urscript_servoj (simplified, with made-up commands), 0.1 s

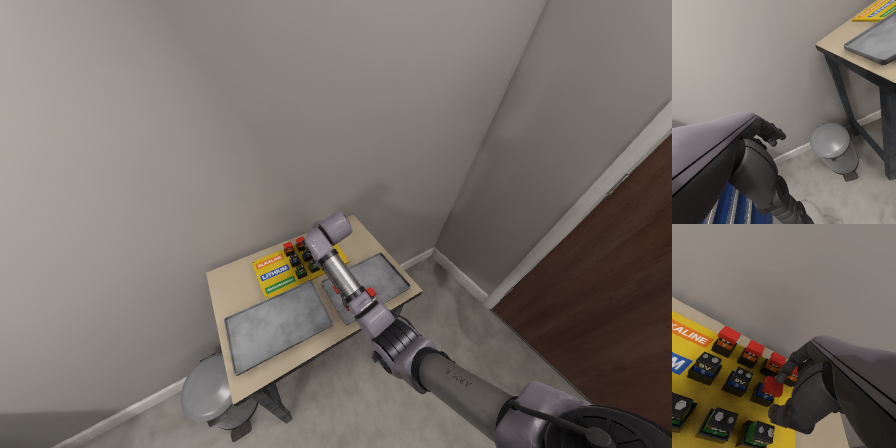R joints 36 8 76 -7 -74 21, 666 -378 79, 5 -2 -100, 92 -40 6, 16, tips 15 24 124, 22 68 126, 5 43 74, -11 40 66, -27 38 59. L joints -5 12 133 9 -90 8, 414 301 58, 0 0 -100, -100 0 0, 96, tips 15 12 123, 26 -105 124, 5 -106 125, -16 -106 122, -40 -102 103. Torso joints 455. Base. Head -41 45. Camera 221 -54 722, 53 -47 -70, -66 -75 0
right: servoj([0.6230, 0.1405, 1.3191, -0.1210, -1.2829, 0.3637])
right: rq_move(211)
right: set_thumb([0.015, 0.024, 0.124])
right: set_index([0.022, 0.068, 0.126])
right: set_middle([0.005, 0.043, 0.074])
right: set_ring([-0.011, 0.040, 0.066])
right: set_little([-0.027, 0.038, 0.059])
left: servoj([-0.0915, 0.2011, 2.3128, 0.1487, -1.5657, 0.1359])
left: rq_move(0)
left: set_thumb([0.015, 0.012, 0.123])
left: set_index([0.026, -0.105, 0.124])
left: set_middle([0.005, -0.106, 0.125])
left: set_ring([-0.016, -0.106, 0.122])
left: set_little([-0.040, -0.102, 0.103])
set_torso([0.455])
set_base([0.000, 0.000, 0.0000])
set_head([-0.7220, 0.7811])

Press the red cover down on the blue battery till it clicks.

right: servoj([0.5890, 0.1428, 1.3596, -0.1085, -1.2804, 0.3566])
right: rq_move(212)
right: set_middle([0.005, 0.043, 0.075])
right: set_ring([-0.011, 0.040, 0.065])
left: servoj([-0.0909, 0.1999, 2.3123, 0.1476, -1.5655, 0.1348])
